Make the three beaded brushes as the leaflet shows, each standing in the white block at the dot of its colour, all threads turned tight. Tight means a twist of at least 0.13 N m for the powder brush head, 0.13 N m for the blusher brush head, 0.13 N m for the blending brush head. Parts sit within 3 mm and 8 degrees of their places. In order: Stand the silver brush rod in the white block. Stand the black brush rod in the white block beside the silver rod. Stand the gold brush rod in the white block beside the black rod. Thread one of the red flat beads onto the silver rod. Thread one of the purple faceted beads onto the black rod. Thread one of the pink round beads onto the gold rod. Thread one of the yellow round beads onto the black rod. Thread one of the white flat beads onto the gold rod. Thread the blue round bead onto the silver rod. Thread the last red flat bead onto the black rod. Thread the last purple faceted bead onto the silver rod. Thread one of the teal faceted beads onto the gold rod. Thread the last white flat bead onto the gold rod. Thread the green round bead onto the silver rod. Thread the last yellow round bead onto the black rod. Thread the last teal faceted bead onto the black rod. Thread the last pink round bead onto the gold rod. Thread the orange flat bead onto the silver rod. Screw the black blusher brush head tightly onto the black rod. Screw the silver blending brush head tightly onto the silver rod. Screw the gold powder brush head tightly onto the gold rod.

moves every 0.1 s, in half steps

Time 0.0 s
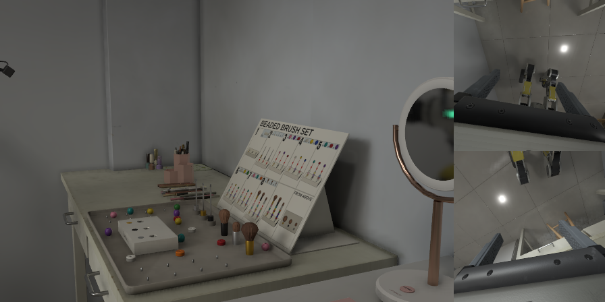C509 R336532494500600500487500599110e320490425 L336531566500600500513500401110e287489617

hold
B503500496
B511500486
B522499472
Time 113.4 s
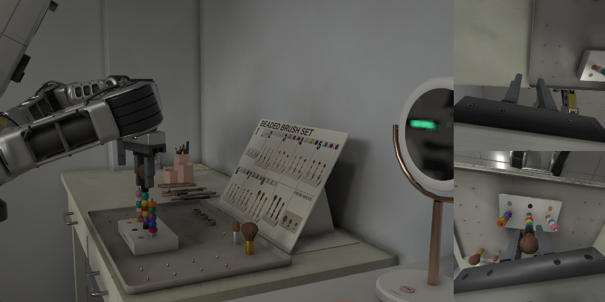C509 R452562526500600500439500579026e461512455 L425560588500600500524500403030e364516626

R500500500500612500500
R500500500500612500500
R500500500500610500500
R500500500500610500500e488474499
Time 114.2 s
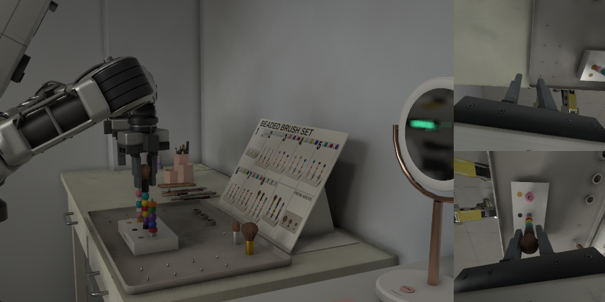C509 R452562527500600500584500554026e457502454 L425560588500600500524500403030e364516626

R500500500500610500500
R500500500500610500500
R500500500500610500500
R500500500499612502500e478468507
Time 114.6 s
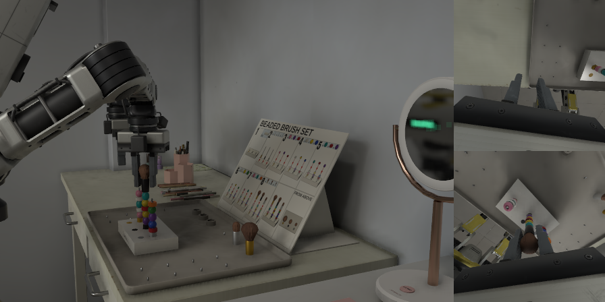C509 R452563526500600500599500486026e453496455 L425560588500600500524500403030e364516626

R498500499499612502500
R500500500500610500500
R500500500500610500500
R500500500500610500500
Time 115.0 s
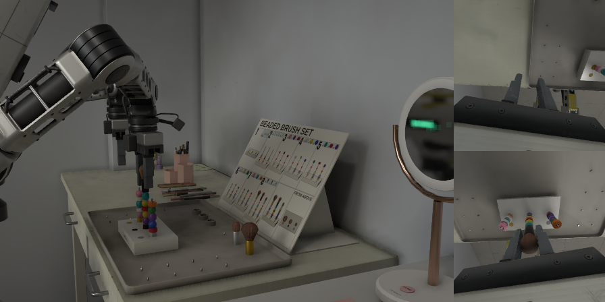C509 R452563526500600500547500412026e448490457 L425560588500600500524500403030e364516626

R500500500500610500500e469466512
R499500502500610500500
R499500502500612500500
R500500500500612500500
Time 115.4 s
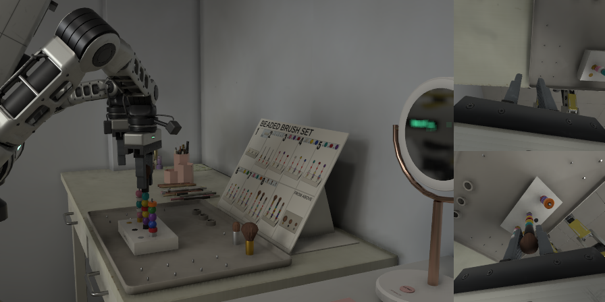C509 R452563526500600500467500406026e442483460 L425560588500600500524500403030e364516626

R500500500500610500500
R500498500498610499500
R500498500498602499500
R500498500500564500500
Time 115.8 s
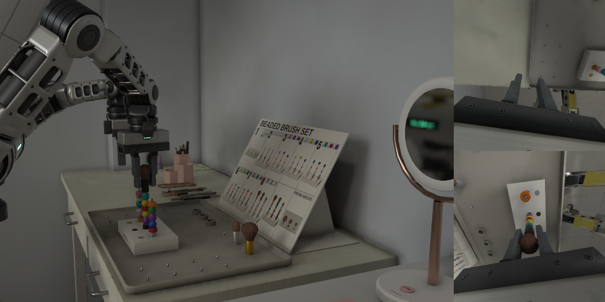C509 R452563526500600500411500454026e434477464 L425560588500600500524500403030e364516626

R500498500500524500500
hold
hold
hold
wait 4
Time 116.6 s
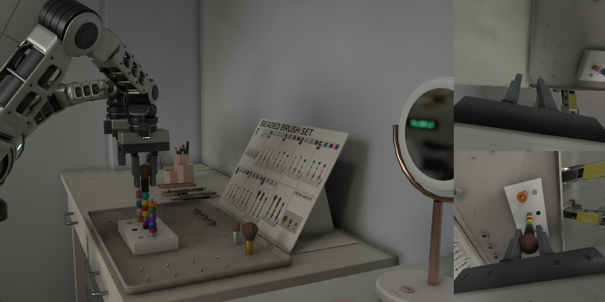C509 R452563526500600500409500458026e433476464 L425560588500600500524500403030e364516626

R501498498500454500510
R498498499500408500508
R500500500500390500500
R500502500500390500500
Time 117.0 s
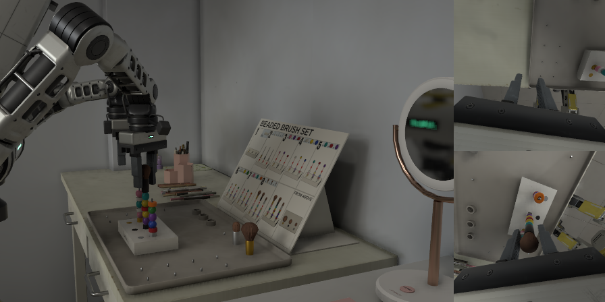C509 R452562526500600500444500417034e439480461 L425560588500600500524500403030e364516626

R500502500500390500500e533526484
R500500500500388500500
R500500500500388500500
R500500500500390500500
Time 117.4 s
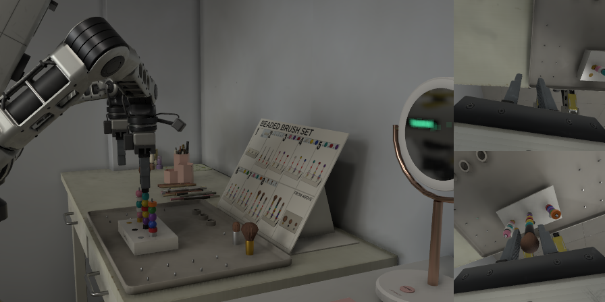C509 R452562526500600500523500403034e446487457 L425560588500600500524500403030e364516626

R500500500500390500500
R500500500500390500500e522528493
R500502500500390500500
R500502500500388500500
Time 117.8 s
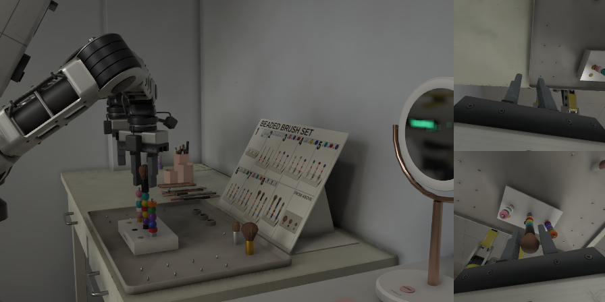C509 R452562526500600500592500460034e451493455 L425560588500600500524500403030e364516626

R500500500500388500500
R500500500500390500500e514524498
R500500500500390500500
R500500500498388499500
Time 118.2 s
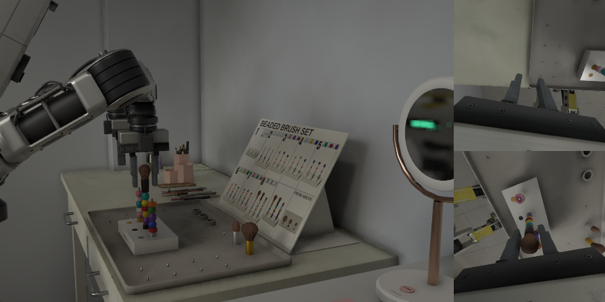C509 R452562526500600500595500531034e455499455 L425560588500600500524500403030e364516626

R500500500500388500500
R500500500500390500500
R500500500500390500500e510520500
R500500500500388500500
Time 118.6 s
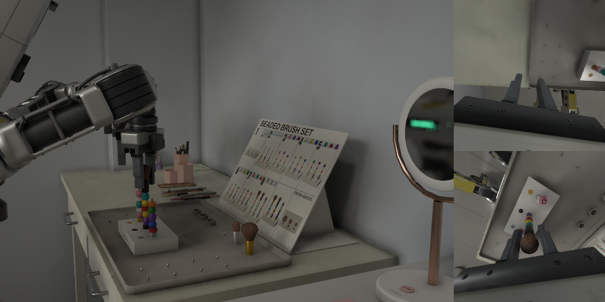C509 R452562526500600500531500595034e458505454 L425560588500600500524500403030e364516626

R500500500500388500500
R500502500498390499500
R500500500498390499500e507518505
R498500499499388502500
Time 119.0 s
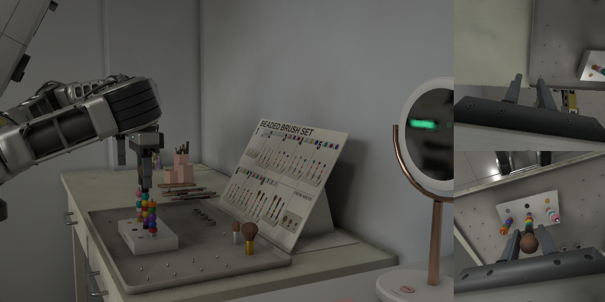C509 R452562526500600500451500587034e460510455 L425560588500600500524500403030e364516626

R500500500499388502500
R500502500500388500500e505516503
R499500502500388500500
R500500500500398500500
